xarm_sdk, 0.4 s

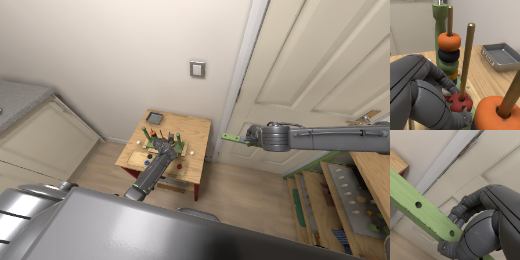R 459 -153 1097, 0 0 -100, 100 -2 0, 23, tips 13 21 105, 19 57 105, 6 57 105, -8 36 47, -18 35 43. L 498 296 890, 68 0 -73, 0 -100 1, 14, tips 13 -21 104, 12 -58 105, 6 -37 56, -8 -34 51, -18 -34 46. Base. Head 12 54. Camera 125 15 1581, 57 12 -81, 21 -98 0
right.set_servo_cartesian([458.8, -153.4, 1096.8, 179.9, -0.1, 89.1])
right.set_gripper_position(246)
right.move_thumb(13.2, 21.0, 104.6)
right.move_index(19.5, 56.9, 104.9)
right.move_middle(5.6, 56.9, 105.2)
right.move_ring(-8.2, 36.3, 46.8)
right.move_little(-18.2, 35.0, 42.5)
left.set_servo_cartesian([497.8, 295.9, 889.6, 179.6, -43.1, 0.2])
left.set_gripper_position(151)
left.move_thumb(12.5, -20.5, 104.3)
left.move_index(12.3, -58.3, 105.2)
left.move_middle(5.7, -36.5, 56.1)
left.move_ring(-8.2, -33.6, 51.0)
left.move_little(-17.7, -33.7, 46.0)
base.move(0.0, 0.0, 0.0)
head.move(12.0, 54.1)

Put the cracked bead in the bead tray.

right.set_servo_cartesian([458.7, -153.7, 1097.0, 179.9, -0.1, 89.1])
right.set_gripper_position(89)
right.move_thumb(15.0, 36.1, 100.5)
right.move_index(18.5, 48.6, 102.8)
right.move_middle(5.3, 50.5, 102.7)
right.move_ring(-8.3, 36.5, 46.6)
right.move_little(-17.9, 35.0, 42.6)
left.set_servo_cartesian([497.6, 295.7, 969.3, 179.7, -43.2, 0.2])
left.set_gripper_position(3)
left.move_thumb(13.5, -30.4, 102.3)
left.move_index(13.9, -46.5, 102.5)
left.move_middle(5.7, -37.0, 53.4)
left.move_ring(-8.2, -34.1, 48.5)
left.move_little(-17.6, -33.8, 44.3)
base.move(0.0, -0.1, 0.0)
